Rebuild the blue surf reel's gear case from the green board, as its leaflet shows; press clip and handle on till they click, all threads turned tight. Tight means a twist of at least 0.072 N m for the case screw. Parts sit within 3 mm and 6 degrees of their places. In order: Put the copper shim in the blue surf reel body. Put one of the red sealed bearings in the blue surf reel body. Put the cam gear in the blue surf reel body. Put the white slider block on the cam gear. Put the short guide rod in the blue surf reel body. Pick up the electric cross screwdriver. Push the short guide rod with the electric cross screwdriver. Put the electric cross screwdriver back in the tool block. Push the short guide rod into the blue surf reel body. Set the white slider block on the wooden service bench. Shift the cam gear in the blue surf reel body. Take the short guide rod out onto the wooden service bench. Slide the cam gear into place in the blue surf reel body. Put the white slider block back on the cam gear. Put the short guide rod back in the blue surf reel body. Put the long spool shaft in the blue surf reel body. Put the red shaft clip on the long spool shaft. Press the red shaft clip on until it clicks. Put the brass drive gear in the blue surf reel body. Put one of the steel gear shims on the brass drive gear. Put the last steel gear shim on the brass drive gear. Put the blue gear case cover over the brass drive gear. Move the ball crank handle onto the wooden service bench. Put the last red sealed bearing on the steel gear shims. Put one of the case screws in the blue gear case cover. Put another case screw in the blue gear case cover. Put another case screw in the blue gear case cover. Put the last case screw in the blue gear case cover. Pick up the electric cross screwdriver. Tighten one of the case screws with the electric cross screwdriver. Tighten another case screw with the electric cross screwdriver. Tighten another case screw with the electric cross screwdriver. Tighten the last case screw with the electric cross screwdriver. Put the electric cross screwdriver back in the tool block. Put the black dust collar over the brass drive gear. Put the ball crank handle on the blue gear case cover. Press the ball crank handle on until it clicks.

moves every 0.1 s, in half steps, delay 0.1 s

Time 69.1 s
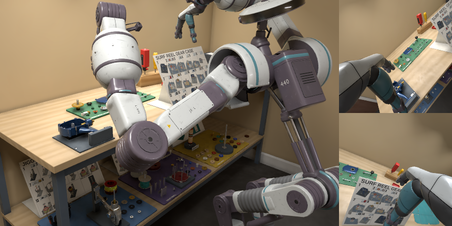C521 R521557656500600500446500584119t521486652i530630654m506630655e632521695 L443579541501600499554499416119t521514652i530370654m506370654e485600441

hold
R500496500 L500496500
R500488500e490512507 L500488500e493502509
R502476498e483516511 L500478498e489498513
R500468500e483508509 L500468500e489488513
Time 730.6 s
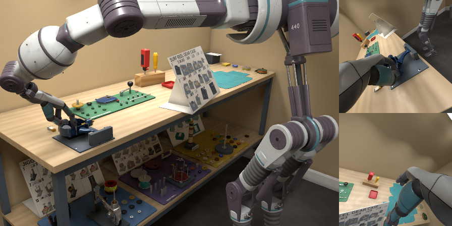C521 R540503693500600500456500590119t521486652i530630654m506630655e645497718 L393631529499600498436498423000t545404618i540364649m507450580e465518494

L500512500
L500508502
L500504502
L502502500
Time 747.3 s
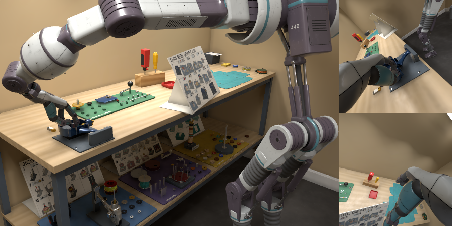C521 R540503693500600500456500590119t521486652i530630654m506630655e645497718 L396632531500600499436500423000t545404618i540364649m507450580e465519493

L502514500504500497500
L500510500504500497500
L500506498
L500504500
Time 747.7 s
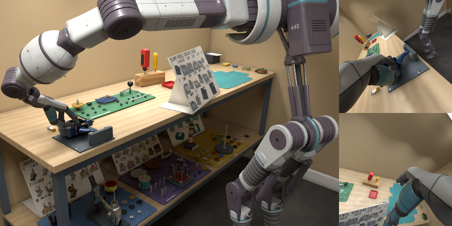C521 R540503693500600500456500590119t521486652i530630654m506630655e645497718 L396635530502600502436503423000t545404618i540363649m507450580e464520495

hold
hold
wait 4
L500502500
hold
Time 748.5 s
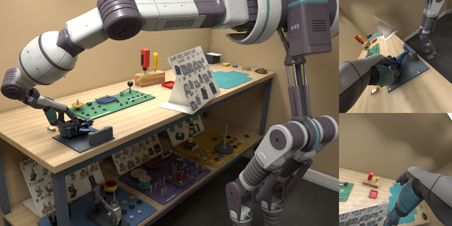C521 R540503693500600500456500590119t521486652i530630654m506630655e645497718 L396635530502600502436503423000t545404618i540364649m507450580e464520495

L500502500
Li500501501
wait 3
L500502500i499501500
hold
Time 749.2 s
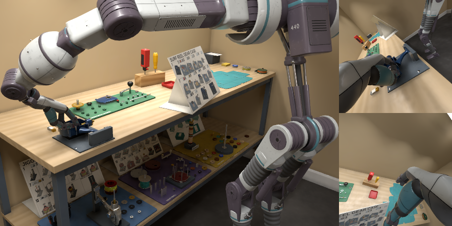C521 R540503693500600500456500590119t521486652i530630654m506630655e645497718 L396635530502600502436503423000t545404618i540364650m507450580e464520495

hold
hold
hold
Li501500500
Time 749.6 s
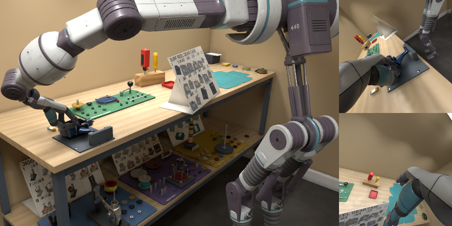C521 R540503693500600500456500590119t521486652i530630654m506630655e645497718 L396636531502600502436503423000t545404618i539364650m507450580e464520496

hold
hold
hold
hold
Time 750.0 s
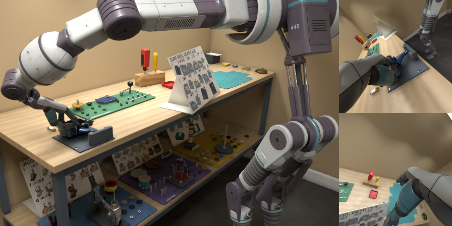C521 R540503693500600500456500590119t521486652i530630654m506630655e645497718 L396636531502600502436503423000t545404618i540364649m507450580e464520496

L500502500
hold
L498502502
hold
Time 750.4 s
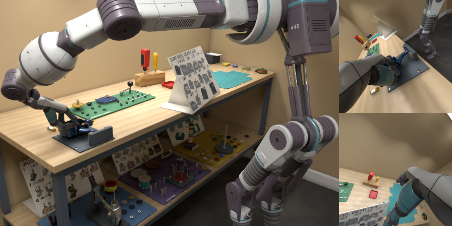C521 R540503693500600500456500590119t521486652i530630654m506630655e645497718 L396636531502600502436503423000t545404618i540364649m507450580e464520496

L498502502i501500501
L498502502
L498502502
L496502503i500499500
